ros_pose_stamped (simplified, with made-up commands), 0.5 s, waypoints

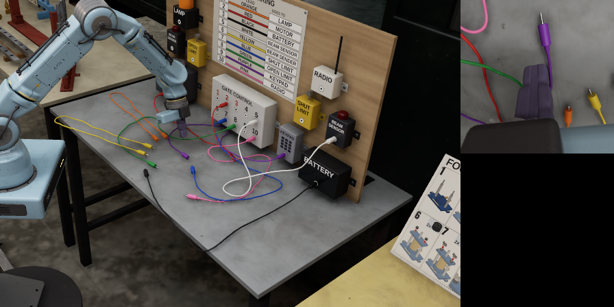R 572 202 77, 20 -26 -95, -78 -63 1, 0. Base. Camera 623 -1336 1004, 6 84 -55, 100 -4 5
pose: {position: {x: 0.5719, y: 0.2018, z: 0.0770}, orientation: {x: 0.889, y: -0.426, z: 0.148, w: 0.074}}
gripper: {position: 0.0000}
base: {forward: 0.0000, left: 0.0000, turn_left: 0.000}

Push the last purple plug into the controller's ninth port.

pose: {position: {x: 0.5854, y: 0.1817, z: 0.0138}, orientation: {x: 0.879, y: -0.422, z: 0.200, w: 0.100}}
gripper: {position: 0.0230}
